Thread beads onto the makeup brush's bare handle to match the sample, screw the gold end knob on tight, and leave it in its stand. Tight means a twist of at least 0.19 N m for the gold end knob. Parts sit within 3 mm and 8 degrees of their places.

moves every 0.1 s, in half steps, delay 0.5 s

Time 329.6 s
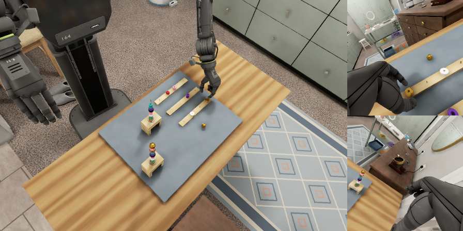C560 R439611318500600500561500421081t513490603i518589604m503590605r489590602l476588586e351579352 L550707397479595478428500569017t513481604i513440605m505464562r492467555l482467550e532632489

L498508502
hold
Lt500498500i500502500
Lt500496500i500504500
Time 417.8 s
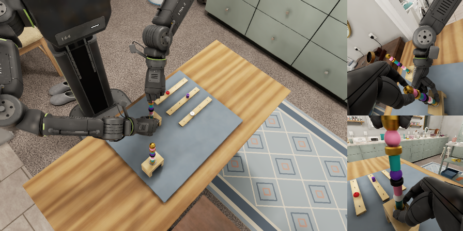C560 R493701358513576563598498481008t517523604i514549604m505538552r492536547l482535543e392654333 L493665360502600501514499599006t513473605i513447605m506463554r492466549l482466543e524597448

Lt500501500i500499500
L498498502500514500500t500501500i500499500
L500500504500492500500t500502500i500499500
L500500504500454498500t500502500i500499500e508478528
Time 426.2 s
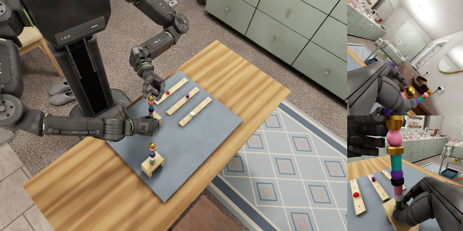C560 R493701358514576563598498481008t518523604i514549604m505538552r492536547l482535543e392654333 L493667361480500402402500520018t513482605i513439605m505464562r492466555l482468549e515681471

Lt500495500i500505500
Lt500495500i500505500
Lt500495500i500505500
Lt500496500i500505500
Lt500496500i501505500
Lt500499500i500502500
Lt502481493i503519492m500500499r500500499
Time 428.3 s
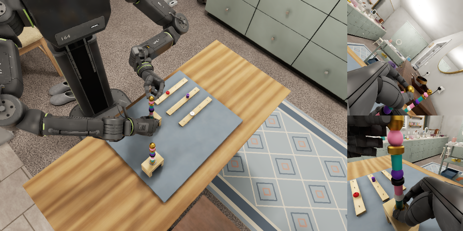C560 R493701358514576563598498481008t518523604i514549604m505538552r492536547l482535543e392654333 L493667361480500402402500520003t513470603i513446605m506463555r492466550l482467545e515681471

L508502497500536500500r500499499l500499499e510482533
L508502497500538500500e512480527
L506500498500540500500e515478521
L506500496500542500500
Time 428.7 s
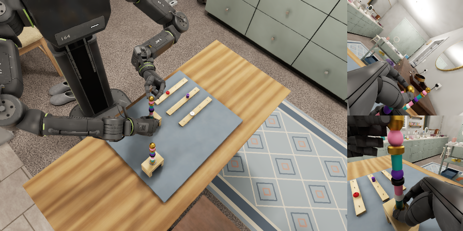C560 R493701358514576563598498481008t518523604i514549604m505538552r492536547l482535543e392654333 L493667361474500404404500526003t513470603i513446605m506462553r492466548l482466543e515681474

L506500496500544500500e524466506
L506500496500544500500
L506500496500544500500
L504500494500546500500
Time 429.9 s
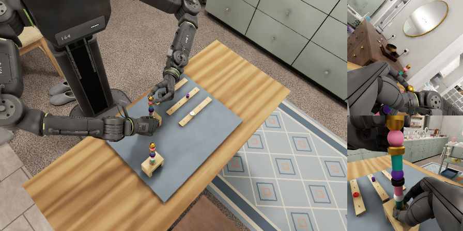C560 R493701358514576563598498481008t518523604i514549604m505538552r492536547l482535543e392654333 L494667361417499445445500583003t513470603i513446605m506462552r492465547l482465542e527663477

L499500492500540500500
L500500494500538498500
L498500494500536498500
L498500494500534500500
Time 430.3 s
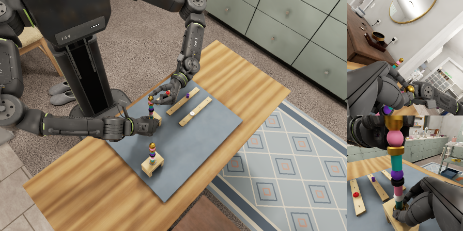C560 R493701358514576563598498481008t518523604i514549604m505538552r492536547l482535543e392654333 L494667361405500468468501595003t513470603i513446605m506462552r492465547l482465542e531655469

L498500494500532500500
L496500496500526500500
L496500498
hold
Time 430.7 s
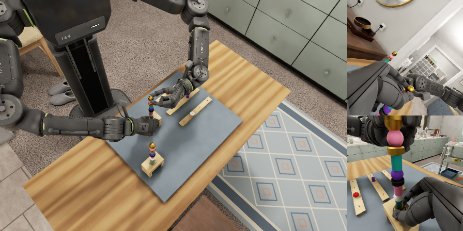C560 R494701358514576563598498481008t518523604i514549604m505538552r492536547l482535543e392654333 L495667360400500491491500600003t513470603i513446605m506462552r492465547l482465542e531651459

hold
hold
L496500500500502500500
L496500500500506500500
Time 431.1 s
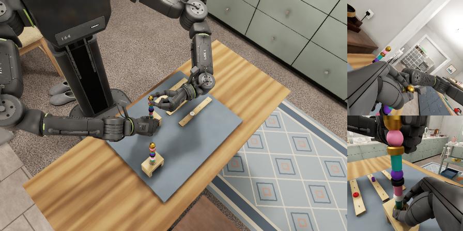C560 R494701358514576563598498481008t518523604i514549604m505538552r492536547l482535543e392654333 L495667360401500510510500599003t513470603i513446605m506462552r492465547l482465542e530650450

hold
hold
hold
hold
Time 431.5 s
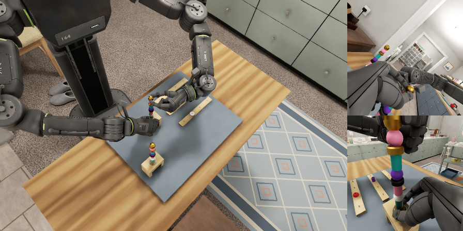C560 R494701358514576563598498481008t518523604i514549604m505538552r492536547l482535543e392654333 L495667360401500513513500599003t513470603i513446605m506462552r492465547l482465542e529650448

Lt505463476i510544468r500499499
hold
hold
Lt503479491i505526489
Lt501500500i500501500r500501500
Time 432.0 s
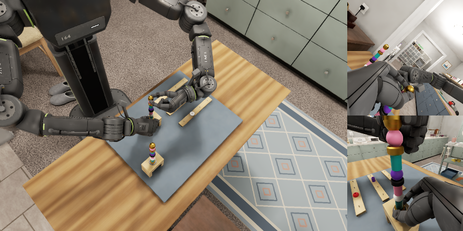C560 R494701358514576563598498481008t518523604i514549604m505538552r492536547l482535543e392654333 L495667360401500515515500599003t513469603i513446605m506462552r492465547l482465542e529650447

Lt500501500i500499500
Li500498500
Lt500501500i500499500
L498500498500502500500t500502500i500498500
Lt500510500i501494500m500501504r500501503l500502502
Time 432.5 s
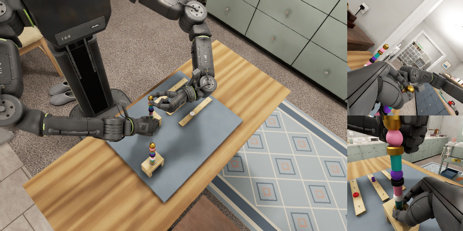C560 R494701358514576563598498481008t518523604i514549604m505538552r492536547l482535543e392654333 L495667360401500516516500599003t513470603i513446605m506462552r492464547l482465542e529650447

Lm500500505l500502504
Lt500507501i500497500m500500506r500501506l500501503
Li500501500m500500505l501501505
Li500503500m500500504
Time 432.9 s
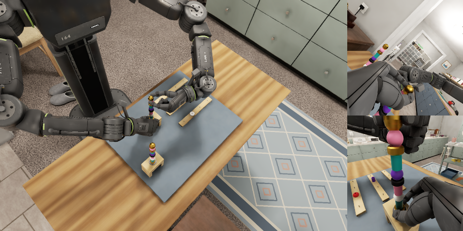C560 R493701358514576563598498481008t518523604i514549604m505538552r492536547l482535543e392654333 L494667360401500516516500599007t513472604i512443605m506462552r492465547l482465542e529650447

Li500502500m500501503r500500502
Lr500500502
Ll500500501
hold
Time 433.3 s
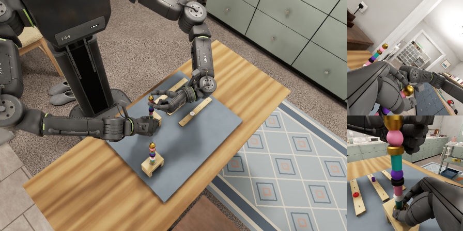C560 R493701358514576563598498481008t518523604i514549604m505538552r492536547l482535543e392654333 L494667360401500517517500599019t513481604i513437605m506463557r492466550l482466545e529650446

Lr500500501
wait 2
Rt497521493i502483493 L500500504500482500500
Rt497522492i502482492 L500500506500466500500
Rt498523492 L501502510500446500500
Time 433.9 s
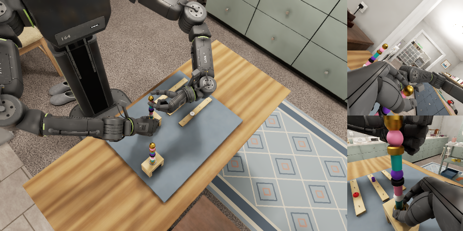C560 R493701358514576563598498481008t518523604i514549604m505538552r492536547l482535543e392654333 L494667360401500517517500599018t513482605i513440605m506464562r492466555l482467550e529650446

L501502512500434500500
L499500514498424500500
L495498516498416502500
L493500514500412502500
L489502513502410500500
L489504513502410500500e398666563
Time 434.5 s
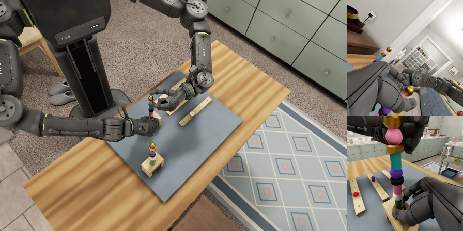C560 R493702357513576563598499481007t520524604i520549605m505538552r492536547l482535543e392654333 L494667360400500501501500600018t513482605i513440605m506464562r492466556l482467550e531651454

L491502513502410500500e362684535
L499500512500412502500e344672504
L501500510498416502500e336650479
L499502508498426502500e345618464
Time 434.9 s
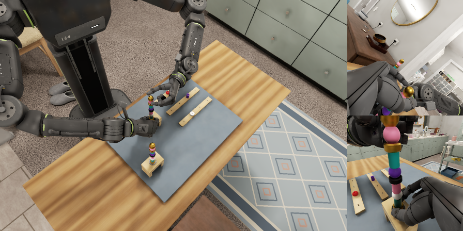C560 R493702357513576564598499481007t522524604i522549605m505538552r492536547l482535543e392654333 L494666360410499456456501590018t513482605i513440605m506464562r492466556l482467550e530657473

L496500506498438502500
L498498504498458502500
hold
hold
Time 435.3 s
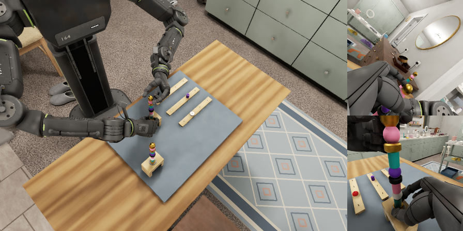C560 R493702357513576564598499481007t522524604i522549605m505538552r492536547l482535543e392654333 L492667360443501418418501557018t513482605i513440605m506464562r492466556l482467550e511684481

hold
hold
R499516512 L498498500
hold
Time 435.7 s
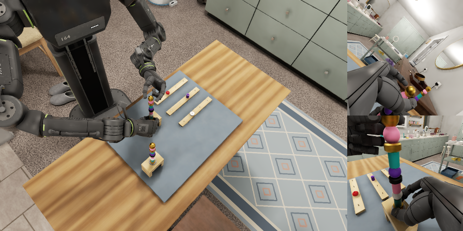C560 R493702357513576564598499481007t522524604i522549605m505538552r492536547l482535543e392654333 L493667361477501403403500523018t513482605i513440605m506464562r492466556l482467550e489700476

R499518512 L498498500
R501520512
hold
hold
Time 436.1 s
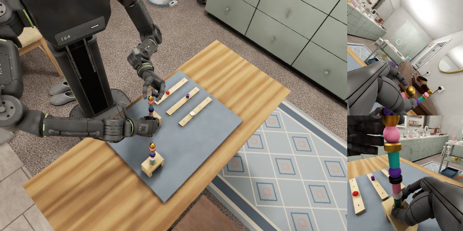C560 R493702357513576564598499481007t522524604i522549605m505538552r492536547l482535543e392654333 L493667361480500402402500520018t513482605i513440605m506464562r492466556l482467550e486701475

R499520512
hold
hold
hold
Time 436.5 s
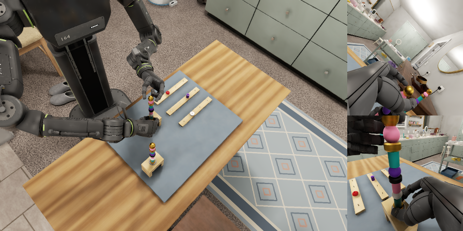C560 R493702357513576564598499481007t522524604i522549605m505538552r492536547l482535543e392654333 L493667360480500402402500520018t513482605i513440605m506464562r492466556l482467550e486702474

hold
hold
L504500504
hold
R501520512
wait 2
Lt500497500i500502500
Lt500495500i500504500
Lt500495500i500504500
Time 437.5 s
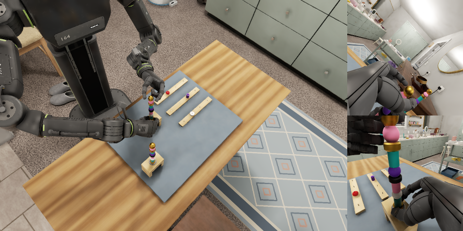C560 R493702357513576564598499481007t522524604i522549605m505538552r492536547l482535543e392655333 L493667361480500402402500520018t513482605i513440605m506464562r492466556l482467550e486701474

Lt500495500i500504500
Lt500495500i500504500
Lt500496500i500504500
Lt500500499i500505500
Lt500498500i500501500
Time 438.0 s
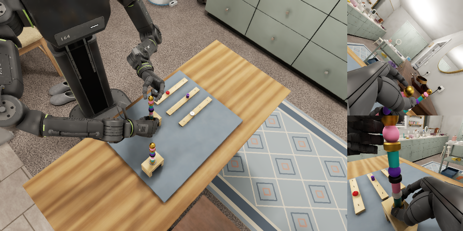C560 R493702357513576564598499481007t523524604i522549605m505538552r492536547l482535543e392655333 L493667361480500402402500520013t513479605i513442605m506464562r492466556l482467550e486701475

Lt502480493i503517493m500500499r500500499l500500499
Lt504464482i506532482m500500498r500500497l500500498
Lt507456471i509540471m500500497l501500498
Ll501500498
Lm500500497r500500498l501500498
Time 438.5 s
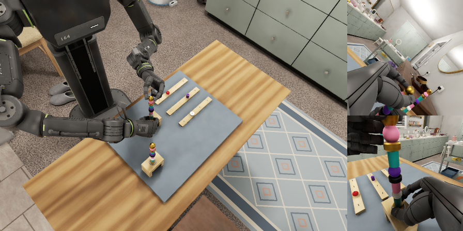C560 R493702357513576564598499481007t523524604i522549605m505538552r492536547l482535543e392655333 L493667361480500402402500520008t513476605i513447606m506464562r492466556l482467550e486701475

Lr500500498
Lt507459473i510541471m500500497r500500498l500500498
hold
Lm500500497r500500498l500500498
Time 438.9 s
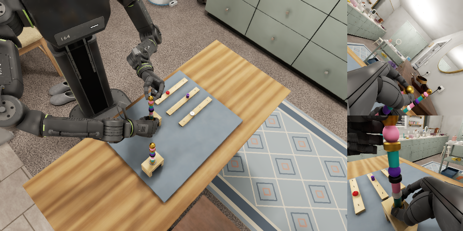C560 R493702357513576564598499481007t523524604i522549605m505538552r492536547l482535543e392655333 L493667361480500402402500520004t513472604i513448605m506464560r492466553l482467548e486702474

L504500502500504500500
L506500502500514500500
L508500501500524500500m500499499r500499498l500499499
L510500501500530500500
L510500501500534500500
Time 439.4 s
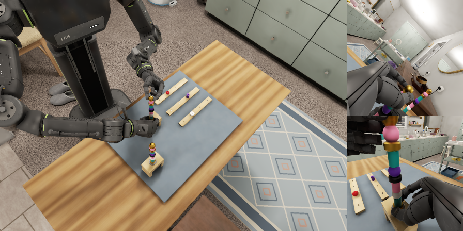C560 R493702357513576564598499481007t523524604i522549605m505538552r492536547l482535543e392655333 L493667361480500402402500520003t513471604i513447605m506464556r492467551l483467545e486702474

L510500499500536500500
L510500499500540502500
L510500499500540502500m500499499r499499499l500499499
L510500499500542500500
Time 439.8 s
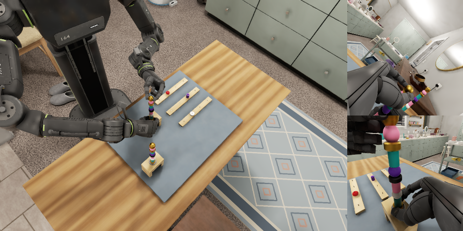C560 R493702357513576564598499481007t523524604i522549605m505538552r492536547l482535543e392655333 L493667360474500403403500526004t513471604i513447605m506463554r492466549l482467544e490700476

L510500497500544500500
L510500497500546500500
L510500497500546500500
L510500497500546500500
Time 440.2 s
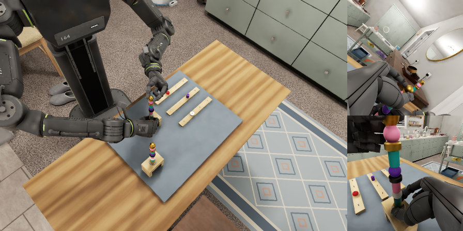C560 R493702357513576564598499481007t523524604i522549605m505538552r492536547l482535543e392655333 L493667360455500411411501545004t513471604i513447605m506463553r492466548l482466543e502692480

L510500497500546500500
L510500497502546502500
L510500497502546500500
L510500495502546500500e531428448
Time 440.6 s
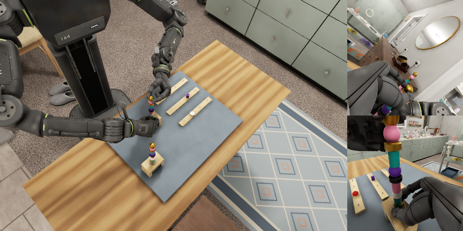C560 R493702357513576564598499481007t523524604i522549605m505538552r492536547l482535543e392655333 L493667360437500422422501563004t513471604i513447605m506462552r491465547l482465543e516679481

L510500495502546498500e520444445
L508500495502544500500e512460443
L508500495502544500500
L506500496500542500500
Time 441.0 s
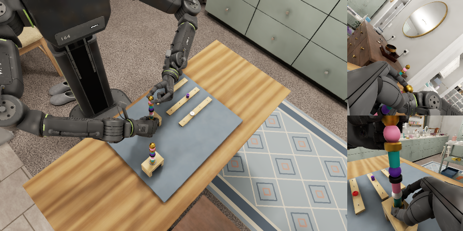C560 R493702357513576564598499481007t523524604i522549605m505538552r492536547l482535543e392655333 L493667360417499444444501583004t513471604i513447604m506462552r491465547l482465543e527662477

L506500496500542498500
L506500496500540498500
L506500496500538500500
L506500496500536500500
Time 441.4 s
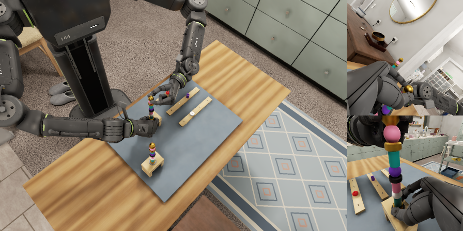C560 R493702357513576564598499481007t523524604i522549605m505538552r492536547l482535543e392655333 L494667360405500467467500595004t513471604i513447604m506462552r491465547l482465543e532651468

L504500496500532500500
L504500498500526500500
hold
L504500502502508500500
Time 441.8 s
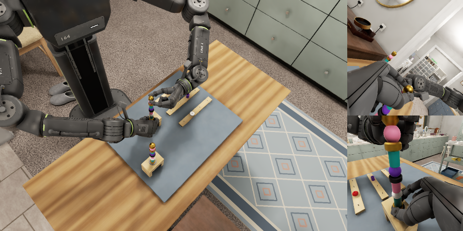C560 R493702357513576564598499481007t523524604i522549605m505538552r492536547l482535543e392655333 L494667360400500491491500600004t513471604i513447604m506462552r491465547l482465543e532648458

L504500502
hold
hold
L504500500500504500500
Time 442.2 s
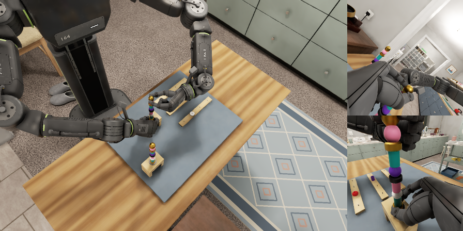C560 R493703357513576564598499481007t523524604i522549605m505538552r492536547l482535543e392655333 L494667360400500509509501600004t513471604i513447604m506462552r491465547l482465543e530648449

L504500500500506500500
hold
hold
hold
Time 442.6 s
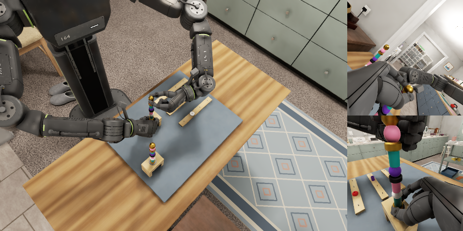C560 R493703357513576564598499481007t523524604i522549605m505538552r492536547l482535543e392655333 L494667360401500513513500599004t513471604i513447604m506462552r491465547l482465543e530647448

hold
hold
hold
hold
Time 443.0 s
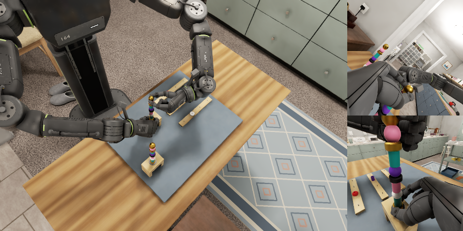C560 R493703357513576564598499481007t523524604i522549605m505538552r492536547l482535543e392655333 L494667360401500515515500599004t513471604i513447604m506462552r491465547l482465543e529647446

Lt502476490i504524490
Lt499500500i500501500
Lt500501500i499499500
L504500502498502500500t500500499i499498500
Lt501500499i500498500
Lt500501499i500497500
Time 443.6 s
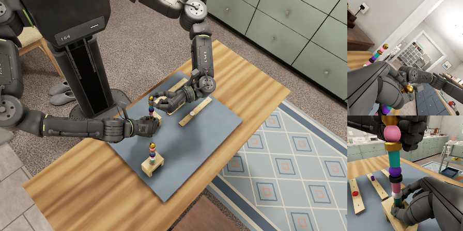C560 R493703357513576564598499481007t523524604i522549605m505538552r492536547l482535543e392655333 L494667360401500515515500599004t513471604i513447604m506462552r491465547l482465543e529647446

Lt500508500i500493500m500501504r500501503l500500502
Lt500508500m500501505l500501503
Lt500505500i500497500m500500505r500501506l500502505
Lt500501500i500501500m499500505l500501503
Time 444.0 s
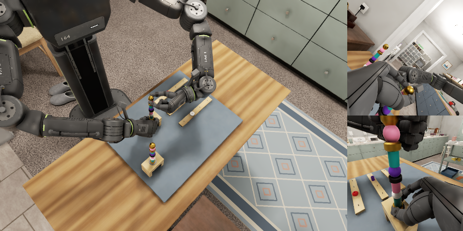C560 R493703357513576564598499481007t523524604i522549605m505538552r492536547l482535543e392655333 L494667359401500515515500599009t513475605i513445605m506462552r491465547l482465543e529647446

Lm499500504l500500503
Lm500501504r500500502
Lm500500502r500500502
Lm500500501l501500501
